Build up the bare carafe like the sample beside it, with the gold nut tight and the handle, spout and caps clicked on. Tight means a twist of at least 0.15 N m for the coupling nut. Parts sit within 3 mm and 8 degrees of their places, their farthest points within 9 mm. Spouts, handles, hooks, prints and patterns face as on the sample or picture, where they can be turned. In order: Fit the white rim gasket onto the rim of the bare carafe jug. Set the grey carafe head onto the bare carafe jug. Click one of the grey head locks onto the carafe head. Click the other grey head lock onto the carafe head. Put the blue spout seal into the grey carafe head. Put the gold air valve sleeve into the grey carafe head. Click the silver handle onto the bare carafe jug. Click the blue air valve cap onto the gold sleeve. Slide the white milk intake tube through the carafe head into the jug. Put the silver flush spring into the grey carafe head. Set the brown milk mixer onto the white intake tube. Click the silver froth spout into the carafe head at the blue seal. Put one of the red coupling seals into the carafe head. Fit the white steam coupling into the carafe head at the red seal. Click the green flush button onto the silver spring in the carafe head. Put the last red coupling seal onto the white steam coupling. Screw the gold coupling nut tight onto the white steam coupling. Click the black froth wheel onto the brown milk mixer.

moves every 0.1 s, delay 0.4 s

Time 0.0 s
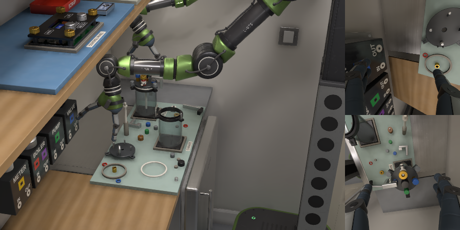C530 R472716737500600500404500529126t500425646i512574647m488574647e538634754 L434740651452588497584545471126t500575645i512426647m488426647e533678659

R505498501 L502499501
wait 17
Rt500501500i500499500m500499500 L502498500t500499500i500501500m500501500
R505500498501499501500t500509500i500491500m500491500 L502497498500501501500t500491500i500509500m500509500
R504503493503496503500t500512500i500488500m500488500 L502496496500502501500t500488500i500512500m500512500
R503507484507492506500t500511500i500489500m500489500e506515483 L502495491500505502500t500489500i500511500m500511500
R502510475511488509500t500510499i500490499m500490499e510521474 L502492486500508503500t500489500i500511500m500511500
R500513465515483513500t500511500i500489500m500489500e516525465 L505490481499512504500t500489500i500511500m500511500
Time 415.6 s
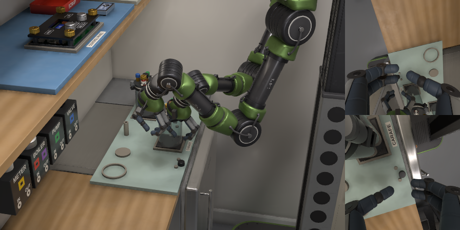C530 R511753649508600497591491461031t500476629i512523631m488524630e580714704 L485721609500600500414499551013t500516629i512485631m488485630e561722621

R500512501
R500506501
hold
hold
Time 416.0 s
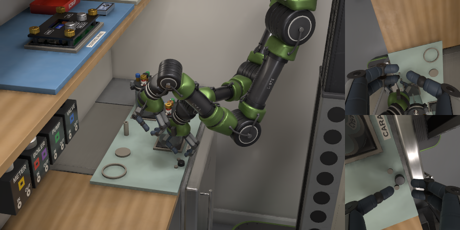C530 R511768646513599494590486460031t500476629i512523631m488524630e580714704 L485721609500600500414499551013t500516629i512485631m488485630e561722621

hold
hold
hold
R501507501
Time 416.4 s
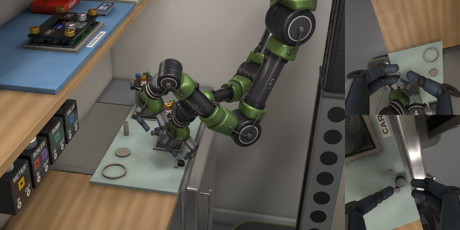C530 R510770646513599494590486460031t500476629i512523631m488524630e580714704 L485721609500600500414499551013t500516629i512485631m488485630e561722621

R500515500500500499500
R500520500
R500520500
R501514501
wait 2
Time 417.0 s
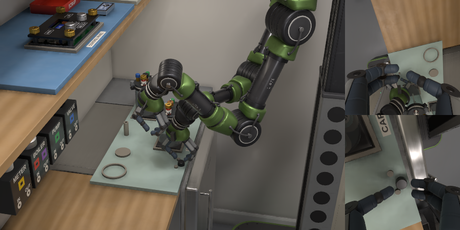C530 R510773646513599494590485460031t500476629i512523631m488524630e580714704 L485721609500600500414499551013t500516629i512485631m488485630e561722621

hold
Rt500503500i500496500m500496500
Rt500504500i500495500m500495500
Ri500495500
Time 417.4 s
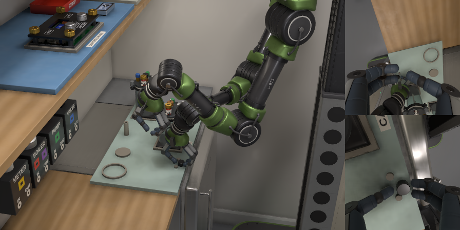C530 R510777646514599494590485460031t500476629i512523631m488524630e579713704 L485721609500600500414499551013t500516629i512485631m488485630e561722621

Rt500504500i500495500m500495500
Rt500504500i500495500m500495500
Rt500504500i500495500m500495500
Rt500499500i500501500m500495500
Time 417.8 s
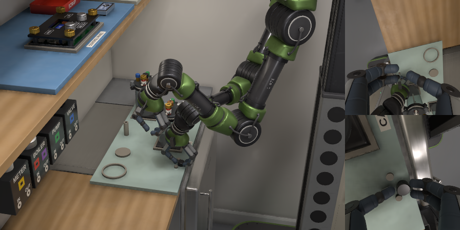C530 R510778646514599494590485460025t500478629i512520631m488520630e579713704 L485721609500600500414499551013t500516629i512485631m488485630e561722621

Rt500501499i500499499m500500499
Rt500504498i500497498m500499499
hold
R501498500t500503499i500497499
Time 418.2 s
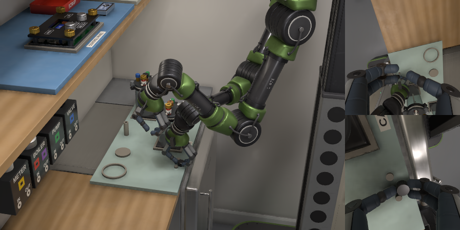C530 R510778646514599494590485460019t500481629i512517631m488516631e579713704 L485721609500600500414499551013t500516629i512485631m488485630e561722621

R501491500
R502481500500499501500
R505467501500498501500
R509456502501497501500
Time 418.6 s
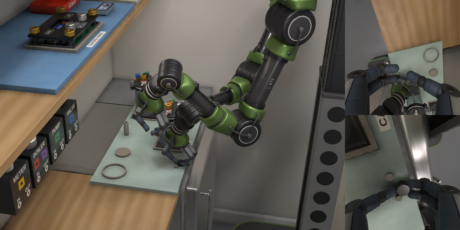C530 R510778646514599494590485460018t500482629i512517631m488516630e579713704 L485721609500600500414499551013t500516629i512485631m488485630e561722621

R512445504501495501500
R513438507502492502500t500503499m500498499
R509434513502490502500
R504434519501489501500t500504498
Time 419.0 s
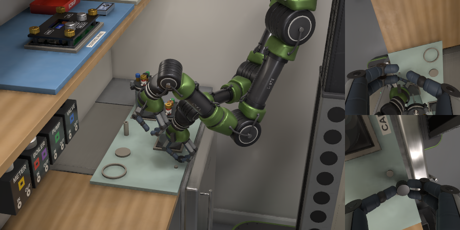C530 R511771646513599494591486461018t500481629i512517631m488516630e580714704 L485721609500600500414499551013t500516629i512485631m488485630e561722621

R497438527501489500500i500496499m500497499
R490442534500489499500
R484448541500488498500
R479453546499488498500
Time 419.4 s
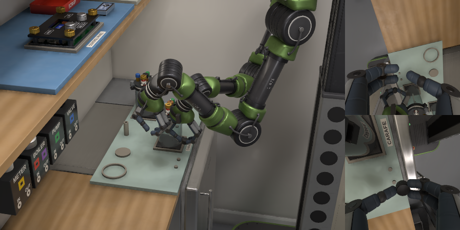C530 R514752649511599497594488469018t500482629i512517631m488516630e582715705 L485721609500600500414499551013t500516629i512485631m488485630e561722621

R477460549499488498500
R476467551499488499500
R479476548499489499500
R483484543500490499500
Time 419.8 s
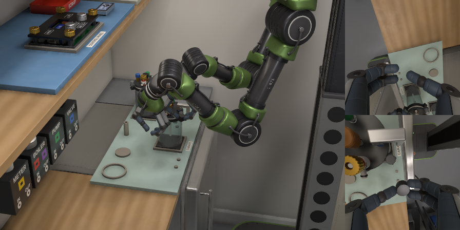C530 R510733659512599498597487481017t500482629i512517631m488516630e579715708 L485721609500600500414499551013t500516629i512485631m488485630e561722621

R488492533500492499500
R493499524501494500500
R497504514
R500508507
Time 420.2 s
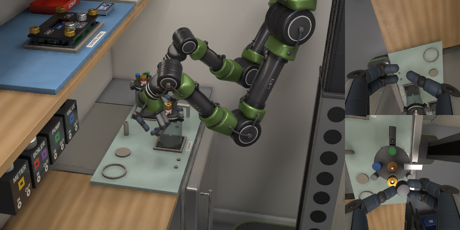C530 R502723675514599498599486494017t500482629i512517631m488516630e573714712 L485721609500600500414499551013t500516629i512485631m488485630e561722621

R501508503
R501506502
R501503501
hold
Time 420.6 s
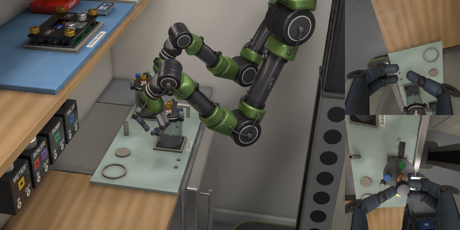C530 R499723682515599500599485500017t500482629i512517631m488516630e571714716 L485721609500600500414499551013t500516629i512485631m488485630e561722621

hold
hold
hold
hold
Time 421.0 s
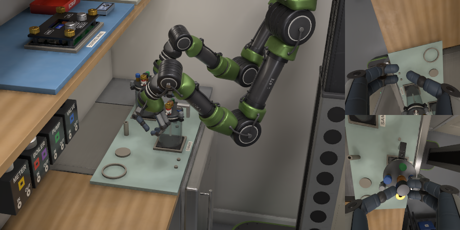C530 R499725683515599500599485500017t500482629i512517631m488516630e572715717 L485721609500600500414499551013t500516629i512485631m488485630e561722621

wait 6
R501501501
R502503500499500499500
R503505499499500498500
R503506499
R503506499
R502507500
R502507500
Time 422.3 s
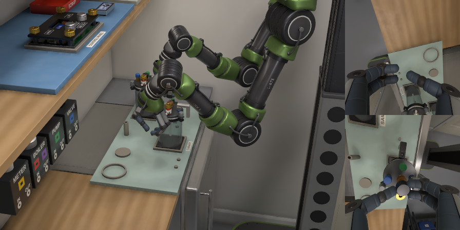C530 R499725683515599500599485500017t500482629i512517631m488516630e572715717 L485721609500600500414499551013t500516629i512485631m488485630e561722621

R502507501
R502506501
R501504501
hold
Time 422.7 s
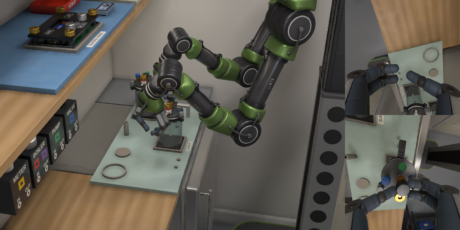C530 R500727682516599500599484500017t500482629i512517631m488516630e573715717 L485721609500600500414499551013t500516629i512485631m488485630e561722621

hold
R501499500t500503499i500496498m500498499
R501498500t500501499i500498499m500499499
Rt500499500i500501500m500501500
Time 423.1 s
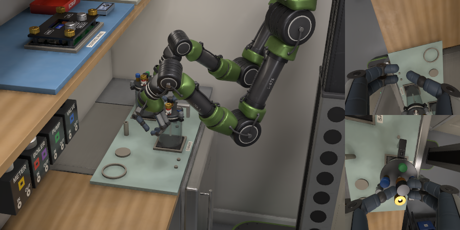C530 R500730682516599500599484500017t500482629i512517631m488516630e574716718 L485721609500600500414499551013t500516629i512485631m488485630e561722621

R501497501t500498500i500502500m500502500
R501492501t500497500i500503500m500503500
R502487501t500496500i500504500m500504500
R502485501
R502487501i500503500m500504500
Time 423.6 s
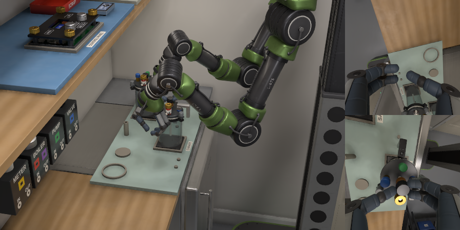C530 R500729682516599500599484500019t500481629i512517631m488516630e574716718 L485721609500600500414499551013t500516629i512485631m488485630e561722621

hold
R502495501
R508498501500500503500
R515500502500500505500
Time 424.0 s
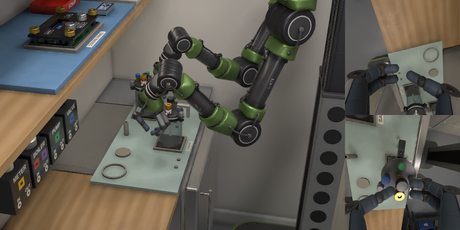C530 R500726682516599499599484500027t500477629i512521631m488520630e573715717 L485721609500600500414499551013t500516629i512485631m488485630e561722621

R518501502500500507500
R517501502500500506500
hold
hold
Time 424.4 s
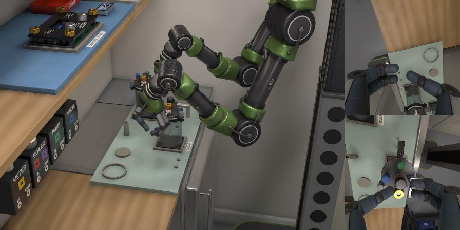C530 R500724682516599499599484500029t500477629i512522631m488522630e572715717 L485721609500600500414499551013t500516629i512485631m488485630e561722621

hold
hold
hold
R502503501
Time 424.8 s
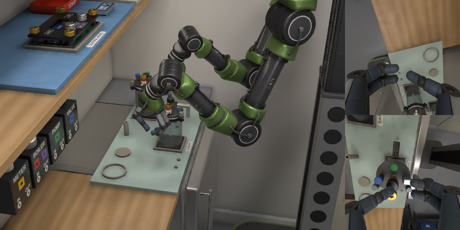C530 R505725682509600499600491500029t500477629i512522631m488522630e578718718 L485721609500600500414499551013t500516629i512485631m488485630e561722621

R502507501
R502511501
R502513501t500499501
R501515501
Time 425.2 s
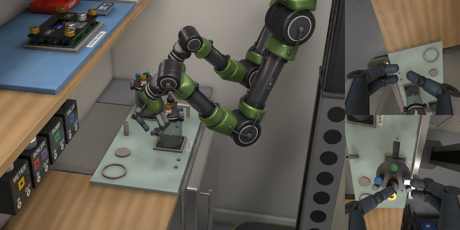C530 R505725682509600499600491500029t500477629i512522631m488522630e578718719 L485721609500600500414499551013t500516629i512485631m488485630e561722621

R501515500
R501515500t500497503
R502515501
R502516501
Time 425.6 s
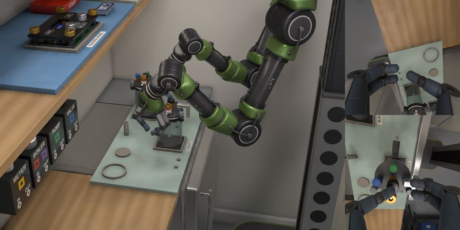C530 R505728682509600499600491500027t500478628i512522631m488522630e580719719 L485721609500600500414499551013t500516629i512485631m488485630e561722621

R503519501t500495504
R503518501t500493506
R504515501
R505507501t500490509
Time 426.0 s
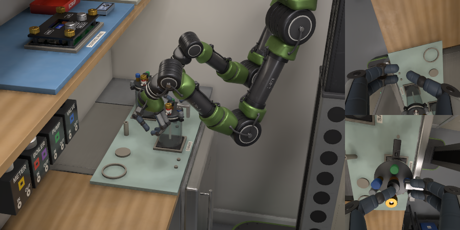C530 R505730682508600499600493500026t500479627i512522631m488522630e581719720 L485721609500600500414499551013t500516629i512485631m488485630e561722621

R506498501t500488510
R506491501t500487510
R505487500t500488509
R503489500t500490506
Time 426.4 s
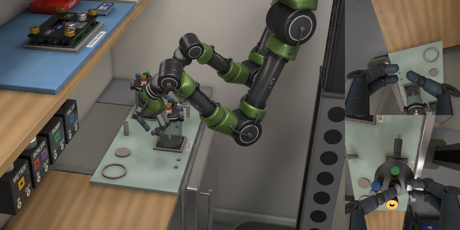C530 R504731682506600499600494500024t500482624i512522631m488522630e582720720 L485721609500600500414499551013t500516629i512485631m488485630e561722621

Rt500494503
R502496501t500503497
Rt500507495
Rt500507495
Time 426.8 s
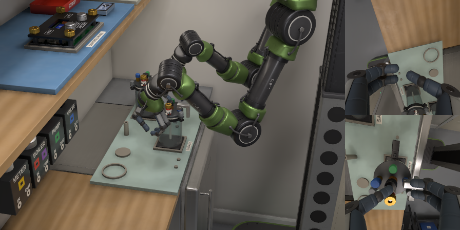C530 R506728682508600499600492500034t500471634i512522631m488522630e581719720 L485721609500600500414499551013t500516629i512485631m488485630e561722621

Rt500505497
hold
R502498503
R506496506501502501500
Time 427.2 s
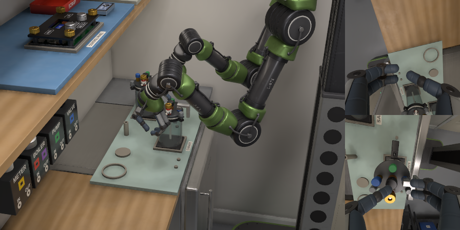C530 R506727682509600499600491500033t500473632i512522631m488522630e580719719 L485721609500600500414499551013t500516629i512485631m488485630e561722621

R514495515501504501500
R523496525501508502500
R533499536501512502500
R540501545501515503500
R545503550501516503500
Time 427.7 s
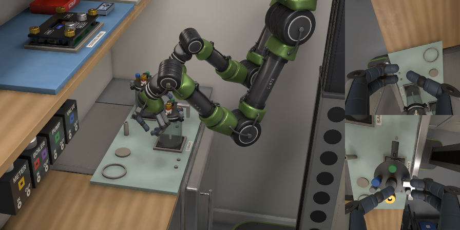C530 R506727683509600500600491500029t500476630i512522631m488522630e580719719 L485721609500600500414499551013t500516629i512485631m488485630e561722621

R547504552501517503500
R546505551501517503500
R543505549501516503500
R539505544501514502500
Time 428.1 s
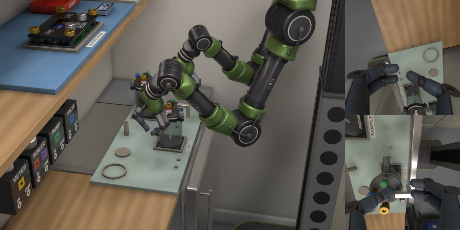C530 R515726692506600500599494489029t500476630i512522631m488522630e588723725 L485721609500600500414499551013t500516629i512485631m488485630e561722621

R533504537501512502500
R525504528501509501500
R516505517501506501500
R509505510
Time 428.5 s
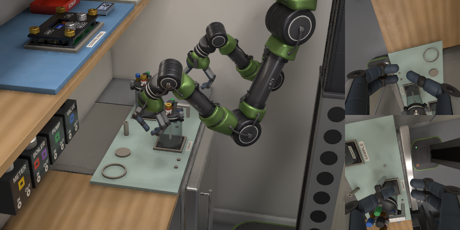C530 R527727707503600499596497472029t500476630i512522631m488522630e603727734 L485721609500600500414499551013t500516629i512485631m488485630e561722621

R505504505
hold
hold
hold
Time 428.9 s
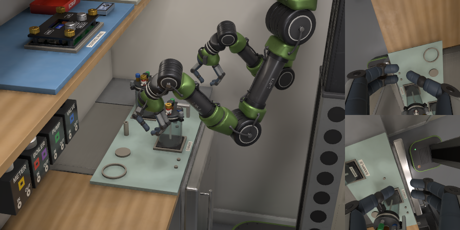C530 R537729719500600500591500460029t500476630i512522631m488522630e614729740 L485721609500600500414499551013t500516629i512485631m488485630e561722621

hold
hold
hold
hold
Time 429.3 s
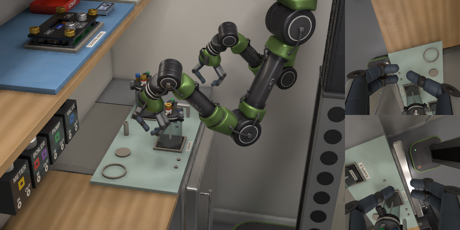C530 R538730720500600500591500458029t500476630i512522631m488522630e616729741 L485721609500600500414499551013t500516629i512485631m488485630e561722621

hold
hold
hold
hold
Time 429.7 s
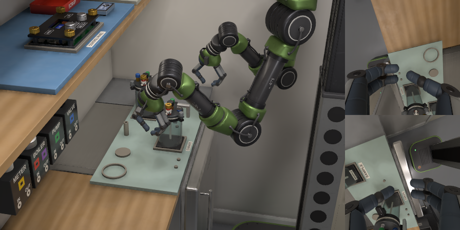C530 R538730720500600500591500459029t500476630i512522631m488522630e616729741 L485721609500600500414499551013t500516629i512485631m488485630e561722621

hold
hold
hold
hold
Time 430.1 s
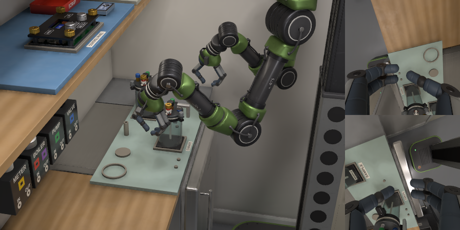C530 R538730720500600500591500459029t500476630i512522631m488522630e616729741 L485721609500600500414499551013t500516629i512485631m488485630e561722621

done
